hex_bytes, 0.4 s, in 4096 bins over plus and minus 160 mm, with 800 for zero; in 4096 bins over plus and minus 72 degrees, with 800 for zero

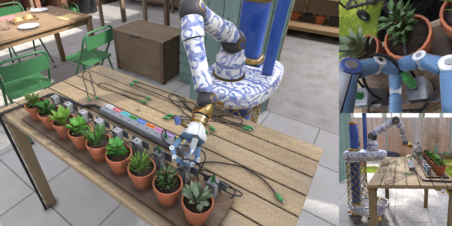R 37 614 565, -37 47 -80, -24 78 57, 2, tips 0 -3 132, 12 6 132, -9 5 132. Base. Camera 736, -1 58 81, 100 1 0

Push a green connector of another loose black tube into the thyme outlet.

7EB8457B868A74880DFFC8007E680F8178158187EE80980A800800800
